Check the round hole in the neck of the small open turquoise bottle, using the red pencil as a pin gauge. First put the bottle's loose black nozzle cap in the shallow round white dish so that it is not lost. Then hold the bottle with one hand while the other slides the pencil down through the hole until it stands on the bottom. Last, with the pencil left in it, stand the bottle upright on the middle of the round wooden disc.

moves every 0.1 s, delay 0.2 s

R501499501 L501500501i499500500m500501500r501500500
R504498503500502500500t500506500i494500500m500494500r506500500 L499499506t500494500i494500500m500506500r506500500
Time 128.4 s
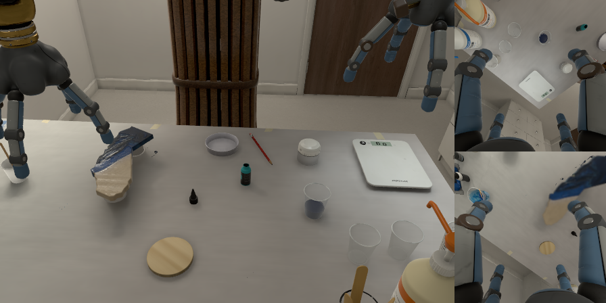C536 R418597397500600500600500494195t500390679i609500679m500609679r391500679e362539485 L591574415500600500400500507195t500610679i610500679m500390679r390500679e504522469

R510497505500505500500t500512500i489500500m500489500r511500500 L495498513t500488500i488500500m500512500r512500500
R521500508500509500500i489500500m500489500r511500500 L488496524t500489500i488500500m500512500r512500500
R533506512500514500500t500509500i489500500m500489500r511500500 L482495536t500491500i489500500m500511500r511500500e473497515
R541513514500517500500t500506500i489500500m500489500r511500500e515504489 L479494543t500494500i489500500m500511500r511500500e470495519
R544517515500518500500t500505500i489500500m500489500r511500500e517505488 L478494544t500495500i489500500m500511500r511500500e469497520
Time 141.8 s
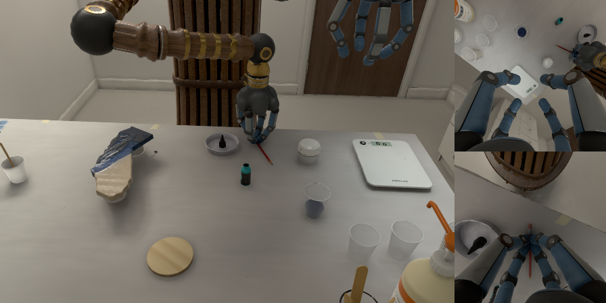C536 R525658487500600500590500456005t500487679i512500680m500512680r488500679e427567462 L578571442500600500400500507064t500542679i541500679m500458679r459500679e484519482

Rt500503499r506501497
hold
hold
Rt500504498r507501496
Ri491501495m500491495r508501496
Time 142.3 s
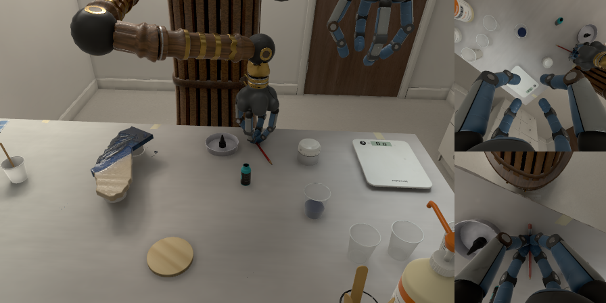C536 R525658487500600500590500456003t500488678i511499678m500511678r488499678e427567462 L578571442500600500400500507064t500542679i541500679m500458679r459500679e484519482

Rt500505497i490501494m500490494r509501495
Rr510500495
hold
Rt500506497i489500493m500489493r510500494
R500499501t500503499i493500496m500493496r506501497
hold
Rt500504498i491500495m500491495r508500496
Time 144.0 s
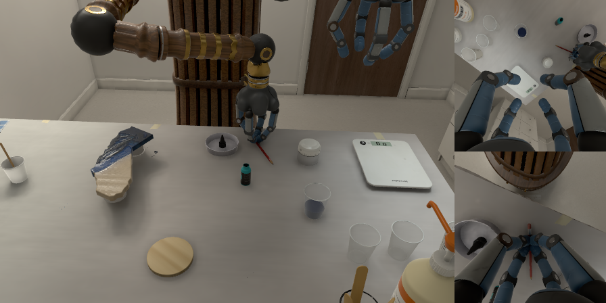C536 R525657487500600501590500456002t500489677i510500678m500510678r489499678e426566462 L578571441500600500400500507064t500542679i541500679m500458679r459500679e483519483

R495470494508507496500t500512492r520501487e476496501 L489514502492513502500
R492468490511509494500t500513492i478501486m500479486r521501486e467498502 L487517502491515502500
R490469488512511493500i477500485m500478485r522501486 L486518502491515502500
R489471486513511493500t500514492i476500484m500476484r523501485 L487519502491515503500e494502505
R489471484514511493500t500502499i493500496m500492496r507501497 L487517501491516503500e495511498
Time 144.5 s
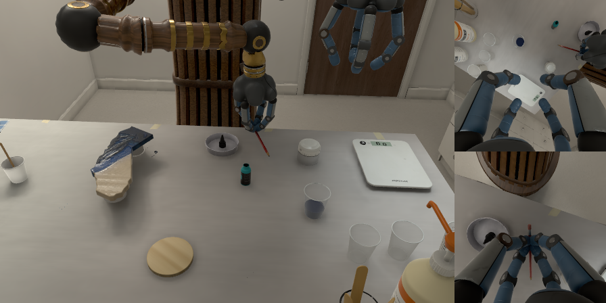C536 R523643484509599514584500445001t500490677i510500678m500510678r489499678e412565463 L573579442495599488404498529064t500542679i541500679m500458679r459500679e479517488

R489473484514511492500t500510494i482500489m500482489r517501489 L488519502491516503500e495513497
R488473483513511492500t500517489i473500480m500473480r527501481 L488520502491515503500
R487473483513511493500m500472480 L488518502490515503500
R487474484514511493500 L487518502490515503500
R488474483514511493500t500516489 L487519502491515503500
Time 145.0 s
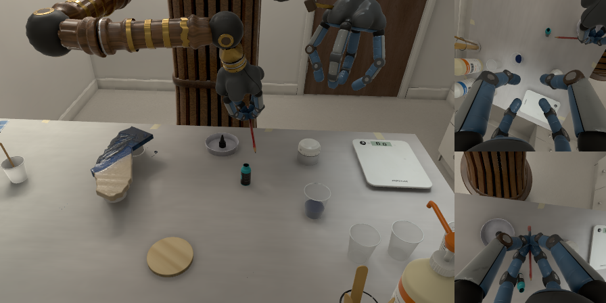C536 R517627475527590534571505429000t500490677i510499678m500510678r489499678e394571467 L565590441484595474417501556064t500542679i541500679m500458679r459500679e477519488

R488474483513511493500e480512509 L488519501491516503500
R487474483513511493500e479511510 L489519501491516503500
R487475483513511493500e481512510 L489519501491515503500
R488475483513511493500 L488518502491515503500
R488475483513511493500 L488518502491516503500
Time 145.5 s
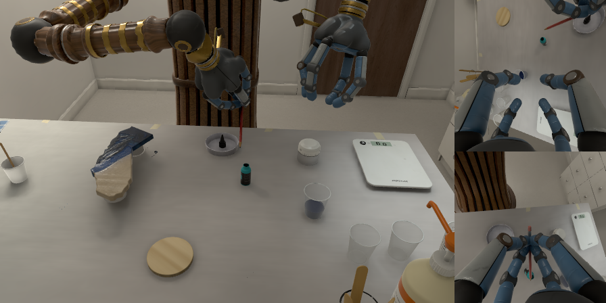C536 R511612466547575547556516419000t500490677i510500678m500509678r489499678e382577473 L558600441469589465437509577064t500542679i541500679m500458679r458500679e480519486

R487475483513511492500 L488519501491516503500e512505488
R487475483513511492500 L488520501491515503500
R487475483514511493500 L488519501491515503500e516505487
R488475483514510493500 L488519501491516503500e517503487
R488475483513511492500 L488518500490516503500e516508486
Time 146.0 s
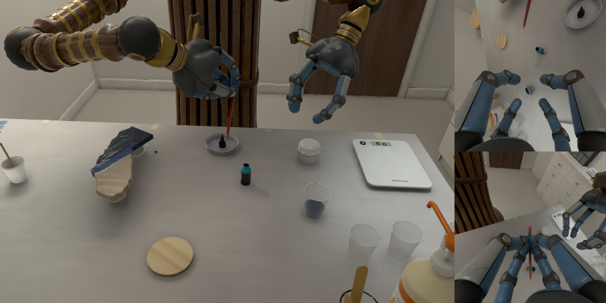C536 R504598456566555551541530414000t500490677i510500678m500509678r489499678e374585479 L550611441454580462461520590064t500542679i541500679m500458679r458500679e486521480

R488475483513511492500 L489519500491515503500e513515486
R488475483513511493500 L488519501491515503500e512518486
R489475483513511493500 L488519501491516503500e515512487
R488475483513511493500 L488518500491516503500e518504488
R489475484513511492500 L488518500491516503500e522500488
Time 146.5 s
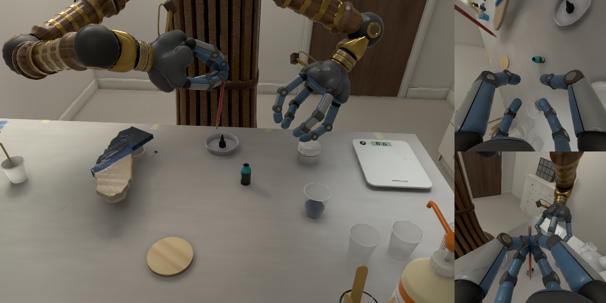C536 R498583446583532546528547416000t500490677i510500678m500509678r489499678e368590484 L542622441438570464487536593064t500542679i541500679m500458679r458500679e494527473

R490475483513511492500 L487518500491515503500e518506489
R491476483513511493500e497516508 L487518499491515503500e513515489
R493479483512511493500e503522508 L488518499492515502500e512513492
R497482485511510493500 L488516499492514502500e515505492
R501488490509507494500 L491510499494510502500e512505494
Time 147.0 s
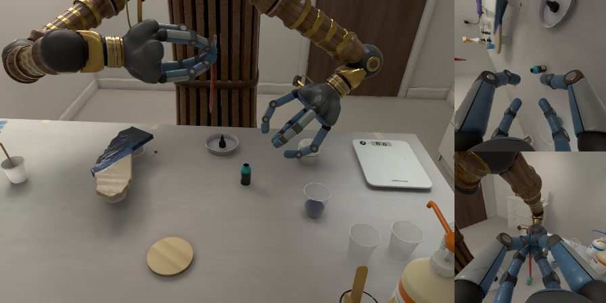C536 R492569436594510533519563425000t500490677i510500678m500509678r489499678e364598490 L535632440425561474512551585064t500542679i541500679m500458679r458500679e503531467

R503494495506505496500 L495506500496506501500e503505497
L498503501498503500500
hold
hold
hold
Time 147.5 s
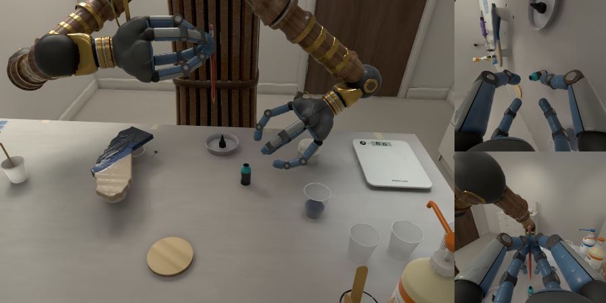C536 R492565431597500524517571431000t500490677i510500678m500509678r489499678e364601491 L531636440421557480522558578064t500542679i541500679m500458679r458500679e505532465

hold
R502500501
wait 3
L497502500
L493505499
L486510498
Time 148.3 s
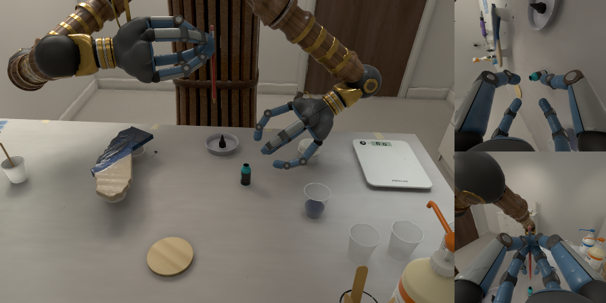C536 R492565431597500524517570431000t500490677i510500678m500509678r489499678e365601491 L531636440421557479522558578064t500542679i541500679m500458679r458500679e505532466

L481514497
L477516495
L477516495500500500500e488507504
L480515496e491506503
L484511497e494507502
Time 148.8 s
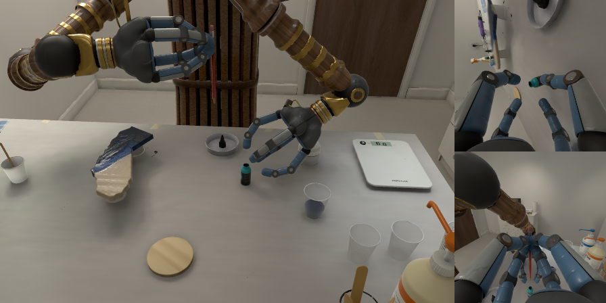C536 R492565431597500524517570431000t500490677i510500678m500509678r489499678e365601491 L521643437421557480522558578064t500542679i541500679m500458679r458500679e499536468

L490507498
L495504499
hold
L500500501
Lt500497500i498500500m500502500r502500500
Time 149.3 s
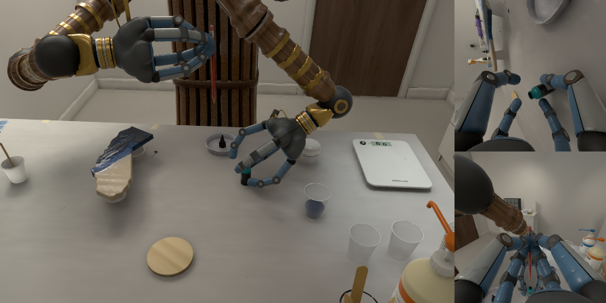C536 R492565431597500524517570431000t500490677i510500678m500509678r489499678e365601491 L514648436421557480522558578064t500542679i541500679m500458679r458500679e496537469

Lt500491500i492500500m500508500r508500500
Lt500488500i488500500m500511500r512500500
Lt500492500i489500500m500512500r511500500
Lt500494500i495500500m500505500r505500500
Lt500499500m500501500
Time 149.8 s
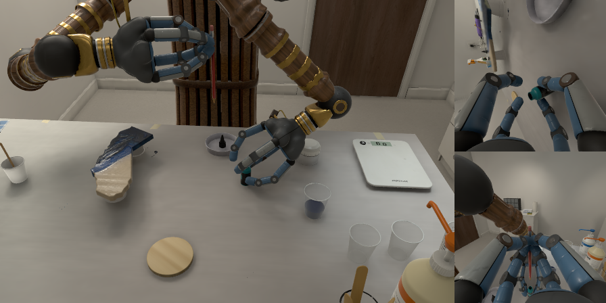C536 R492565431597500524517570431000t500490677i510500678m500509678r489499678e365601491 L514648436421557480522558578044t500531679i532500679m500467679r468500679e496537469

Lt500495498i496500498m500503498r505501498
Lt500493496i491500495m500509495r511501495
Lt500491495i488500494m500512494r514501493
Lm500509496r512502494
Lt500493497m500505498r511505495
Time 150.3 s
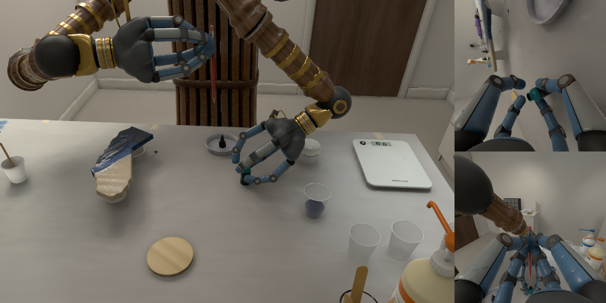C536 R492565431597500524517570431000t500490677i510500678m500509678r489499678e365601491 L514648436421557480522558578031t500527678i523500675m500477675r472497678e496537469

Li498500500r509508497
hold
Lt500493497
hold
R502500502 L501498501r509509496
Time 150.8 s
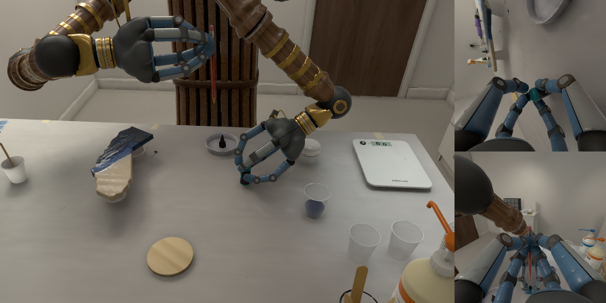C536 R492565431597500524517570431000t500490677i510500678m500509678r489499678e365601491 L514648436421557480522558578026t500527678i518500673m500481673r473496677e496537469

R507504503 L501495501501500500500
R513510504 L501491501502500500500
R522518506 L501483501503500500500
R530525507501500501500 L501476501504500499500e498481506
R532530508 L501472500504500499500e499479507
